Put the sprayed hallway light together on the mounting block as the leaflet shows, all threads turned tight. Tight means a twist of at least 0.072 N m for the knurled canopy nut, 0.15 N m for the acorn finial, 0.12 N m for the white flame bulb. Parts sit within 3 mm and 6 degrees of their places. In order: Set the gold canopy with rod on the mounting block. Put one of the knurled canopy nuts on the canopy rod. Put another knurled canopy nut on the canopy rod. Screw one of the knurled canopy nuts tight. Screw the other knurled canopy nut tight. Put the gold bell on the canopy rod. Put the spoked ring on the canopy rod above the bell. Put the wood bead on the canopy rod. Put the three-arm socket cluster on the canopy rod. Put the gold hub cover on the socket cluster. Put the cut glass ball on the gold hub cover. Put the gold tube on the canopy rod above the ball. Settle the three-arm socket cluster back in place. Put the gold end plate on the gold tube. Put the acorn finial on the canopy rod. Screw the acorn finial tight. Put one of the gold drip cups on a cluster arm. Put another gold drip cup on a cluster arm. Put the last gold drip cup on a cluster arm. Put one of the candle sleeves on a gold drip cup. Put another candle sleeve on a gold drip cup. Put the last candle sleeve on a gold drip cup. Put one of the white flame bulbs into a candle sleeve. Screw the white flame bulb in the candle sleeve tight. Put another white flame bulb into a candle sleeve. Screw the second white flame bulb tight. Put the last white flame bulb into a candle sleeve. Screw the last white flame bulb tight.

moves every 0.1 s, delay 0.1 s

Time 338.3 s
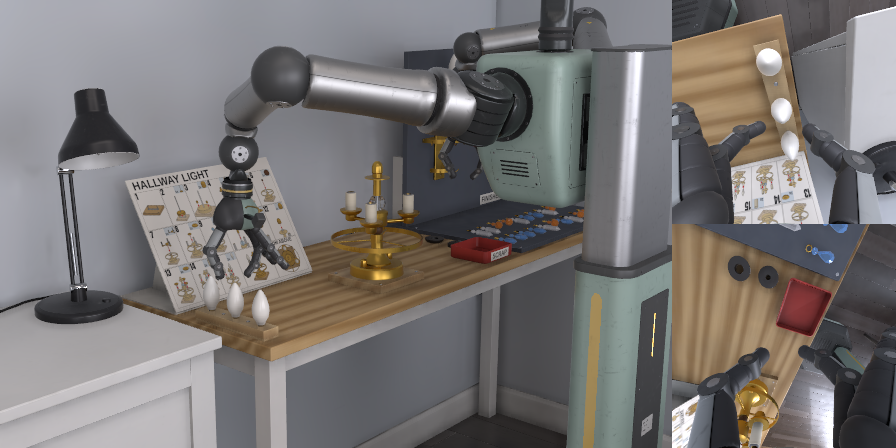C513 R580599841500600499595499467033t500474645i523603629m500524646r477600632e651511836 L451624705495600496415494448042t500531645i523400632m500471646r477401632e479524643

hold
hold
Lr500496496
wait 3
L501498500
L502498501
hold
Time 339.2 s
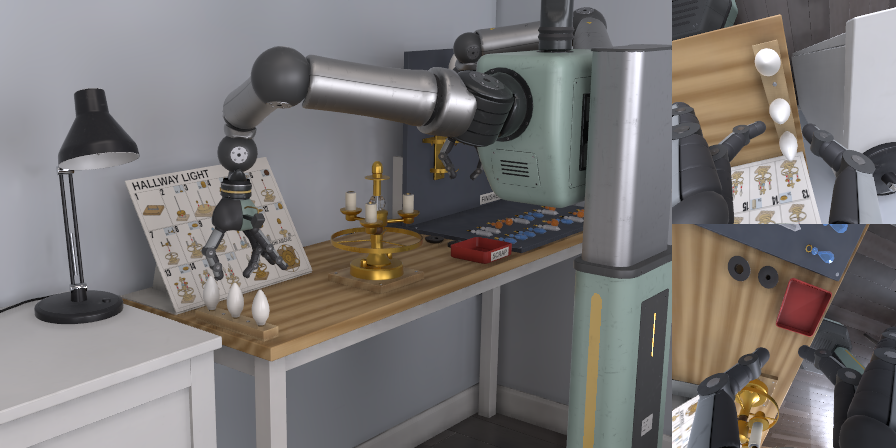C513 R580599841500600499595499467033t500474645i523603629m500524646r477600632e651511836 L451623705495600496415494448042t500531645i523400632m500471646r477400632e479524643

hold
hold
L502509500
L503519501499500501500
L503522501
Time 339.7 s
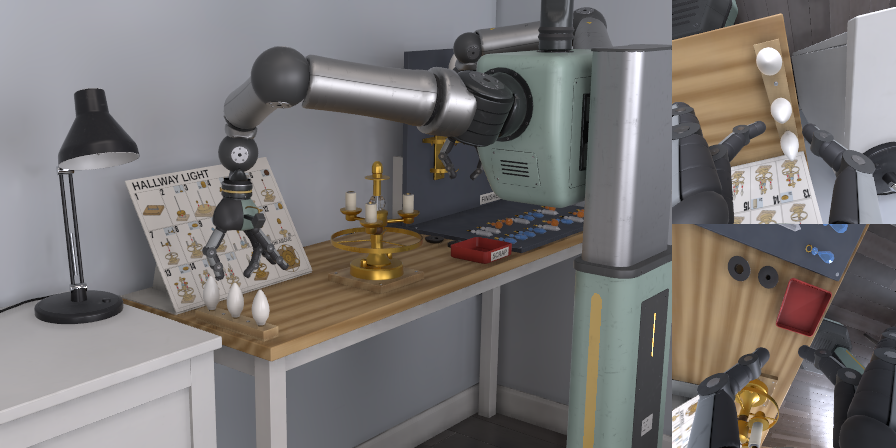C513 R580599841500600499595499467033t500474645i523603629m500524646r477600632e651511836 L451625705495600496415494448042t500531645i523400632m500471646r477400632e479525644

L502520501
L501516500
L501514499
L501509499
L501504500e499506500
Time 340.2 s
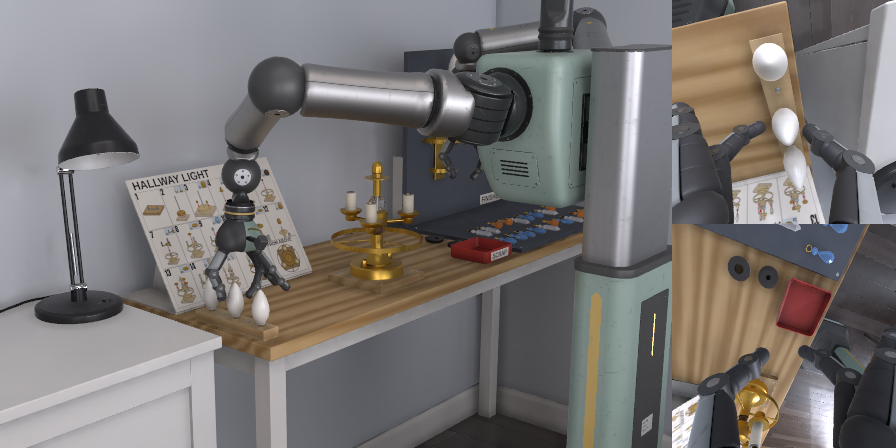C513 R580599841500600499595499467033t500474645i523603629m500524646r477600632e651511836 L452636705494600495415493448042t500531645i523400632m500471646r477400632e477529647

L501501500e499506501
hold
hold
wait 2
L501499499t500497500i500497497m500503500r500497497
L500499498t500494500m500507500
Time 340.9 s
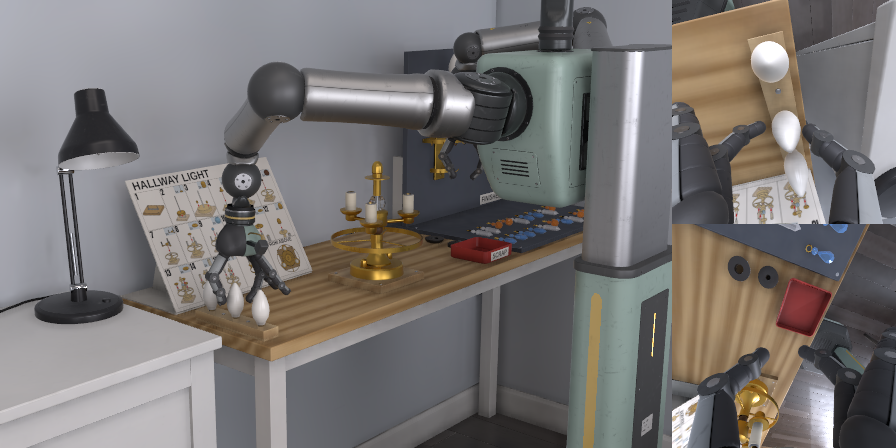C513 R580600842500600499595499467033t500474645i523603629m500524646r477600632e651511836 L452637705494600495415493448041t500530645i523400632m500471646r477400632e477531647

Lt500490500m500505500
Lt500496500m500504500
Lt500496500m500504500
Lt500499500m500501500
Lt500496499i500498498m500506498r500498498
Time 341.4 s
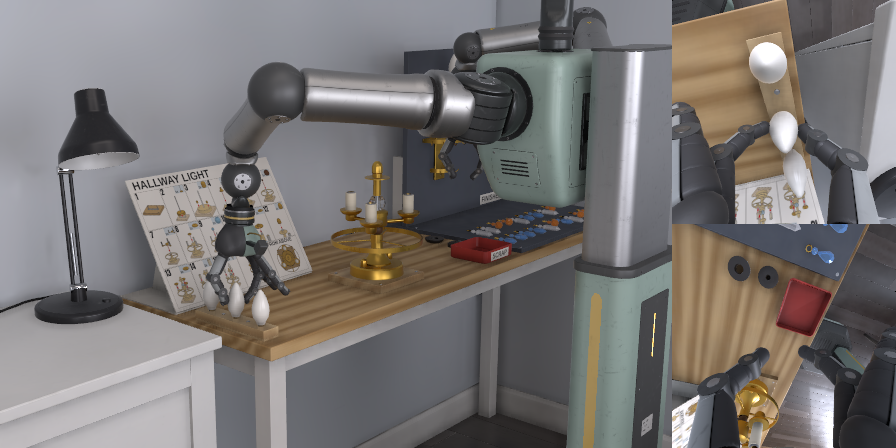C513 R580599841500600499595499467033t500474645i523603629m500524646r477600632e651511836 L451637705494600495415493448029t500524645i523401632m500477647r477401632e477531646

L501498500t500492498i500501501m500511497r500501501
L501488500t500491497i500504503m500514495r500504503
L502478501500499500500i500506504m500513496r500506504
L506474507500495500500t500490497i500506505m500514496r500506504
L512475517500490500500i500507504r500507504
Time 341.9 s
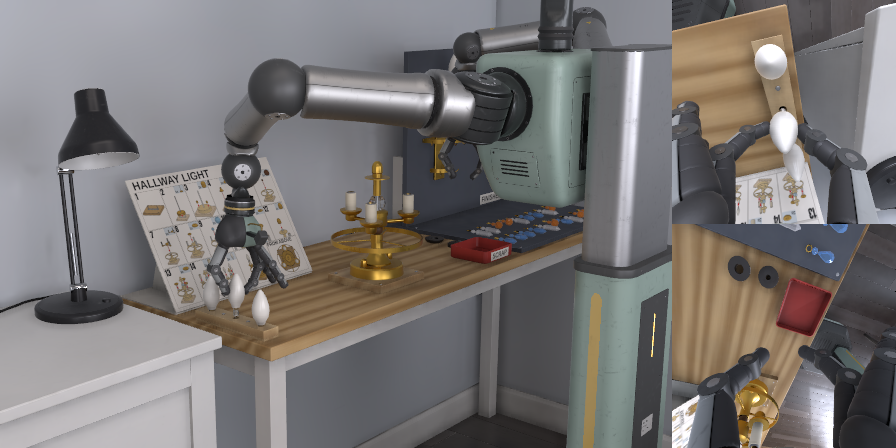C513 R580599841500600499595499467033t500474645i523603629m500524646r477600632e651511836 L452631706494600495416493447026t500522644i523407637m500479646r477407637e478529645

L520476532500484499500i500507504r500507504
L527476545500477499500i500507504r500507504e495485540
L532475552500473500500i500507504r500507504e498476550
L534473554500472500500i500507504r500507504e503469554
L534474552500472500500e506475552
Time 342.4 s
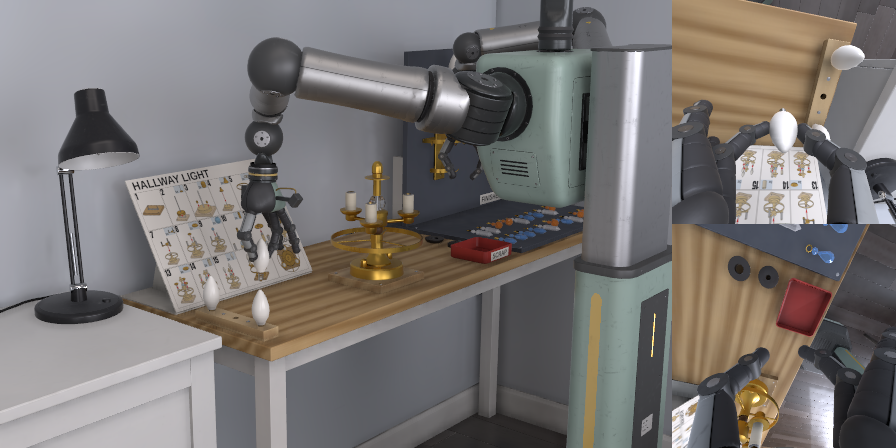C513 R580600842501600499595499467033t500474645i523603629m500524646r477600632e651511836 L466617730497600493445493417026t500522644i523418643m500478646r477418643e477518666

L534473553501472500500r500505502e510476553
L534474553501471499500e515476554
L532474552501472499500e518478551
L533474553501472499500e521483550
L532474552501472500500e524484548
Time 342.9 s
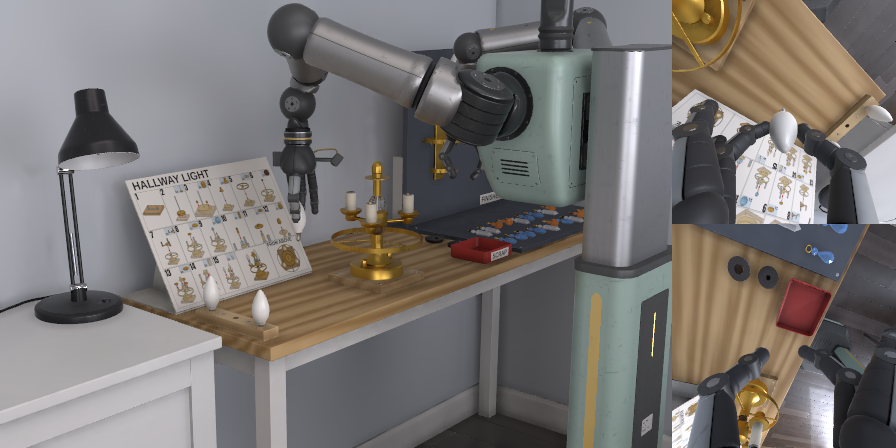C513 R580600842500600499595499467033t500474645i523603629m500524646r477600632e651511836 L484603759501600493495493400026t500522644i523420645m500478646r477423645e485506693

L533474551500472500500e529484548
L533474552501472500500e532487547
L533474552501472499500e535489545
L531475549501473499500e536494543
L528477545501475500500e535499540
